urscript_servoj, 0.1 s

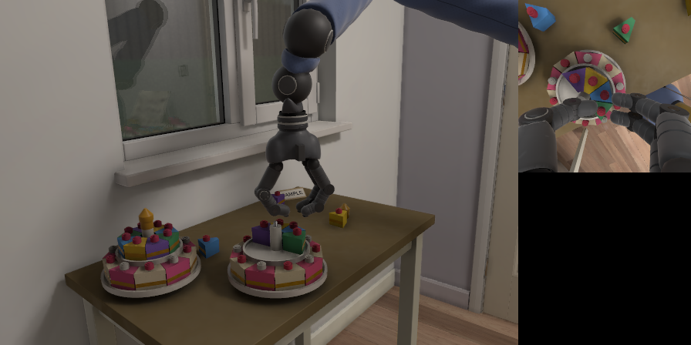R joints 119 20 -121 107 -63 20 -32, 723 -26 137, 0 0 -100, -88 -47 0, 19, tips 0 -22 159, 15 20 160, -15 20 160. Torso joints 592. Base. Camera 595 791 441, 23 -94 -25, -97 -23 -4
servoj([2.0731, 0.3406, -2.1032, 1.8718, -1.0962, 0.3441, -0.5670])
rq_move(223)
set_thumb([0.000, -0.022, 0.159])
set_index([0.015, 0.020, 0.160])
set_middle([-0.015, 0.020, 0.160])
set_torso([0.592])
set_base([0.000, 0.000, 0.0000])

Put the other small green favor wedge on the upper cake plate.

servoj([2.0689, 0.3956, -2.1361, 1.8678, -1.1029, 0.3341, -0.5843])
set_thumb([0.000, -0.022, 0.158])
set_base([0.000, 0.000, 0.0001])
